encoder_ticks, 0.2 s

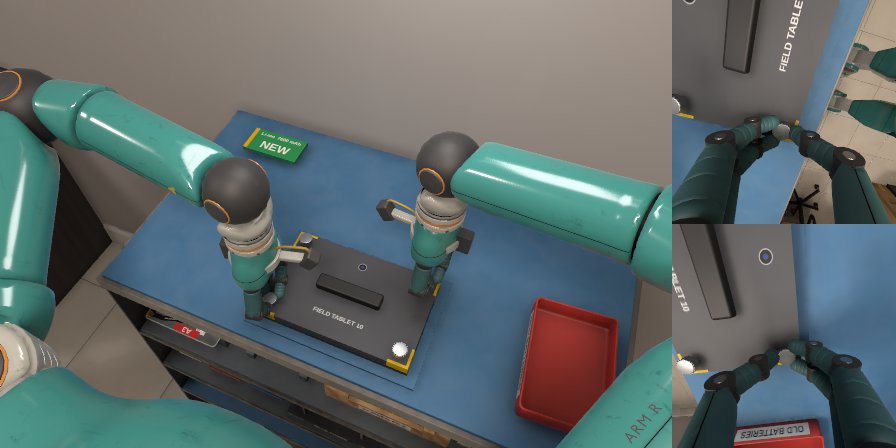R joints 140 61 -101 109 112 -75 76, 469 -101 53, -1 0 -100, 100 -7 -1, 9, tips 0 -13 145, 12 12 146, -12 14 147. L joints 124 64 -75 134 -76 86 -71, 355 97 52, 1 0 -100, -98 -20 -1, 9, tips 0 13 145, 12 -13 146, -12 -12 146. Torso joints 356. Base. Camera 64 -163 700, 55 27 -79, 41 -91 -4
3642,2739,899,3293,3321,1196,2910,9,0,-13,145,12,12,146,-12,14,147,3462,2772,1197,3568,1187,3027,1243,9,0,13,145,12,-13,146,-12,-12,146,356,0,0,2048

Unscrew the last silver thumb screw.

3611,2744,938,3292,3302,1171,2589,0,0,2,138,12,3,142,-12,2,142,3487,2772,1167,3561,1196,3007,1563,0,0,-1,138,12,-2,142,-12,0,142,357,0,0,2048
